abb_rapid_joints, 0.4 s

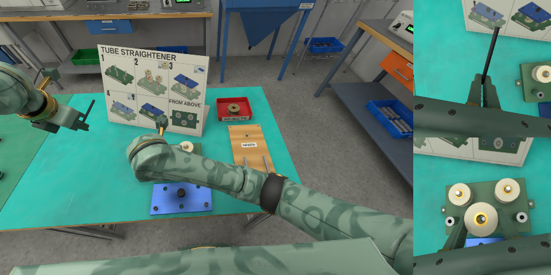R joints 42 -8 -68 101 56 -137 -65, 398 103 96, 49 7 -87, 14 -99 0, 52. L joints 63 70 -58 119 94 -97 55, 476 345 178, 37 1 -93, -33 -94 -14, 5. Torso joints 348. Base. Head -4 54. Camera 136 -5 554, 59 -4 -81, -7 -100 0
T_ROB_R: MoveAbsJ [41.7,-7.9,-68.3,101.1,55.9,-136.5,-65.5], vmax, fine, tool0;
T_ROB_R: g_MoveTo 51.9;
T_ROB_L: MoveAbsJ [62.8,70.2,-57.6,119.1,94.3,-96.7,54.6], vmax, fine, tool0;
T_ROB_L: g_MoveTo 5.4;
Set_torso [347.6];
Set_base [0.0,0.0,0.0];
Set_head [-3.9,54.0];

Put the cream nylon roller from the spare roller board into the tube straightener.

T_ROB_R: MoveAbsJ [42.4,-5.6,-72.1,98.6,51.9,-128.2,-67.3], vmax, fine, tool0;
T_ROB_R: g_MoveTo 41.9;
T_ROB_L: MoveAbsJ [62.8,70.2,-57.6,119.1,94.2,-96.6,54.5], vmax, fine, tool0;
T_ROB_L: g_MoveTo 0.4;
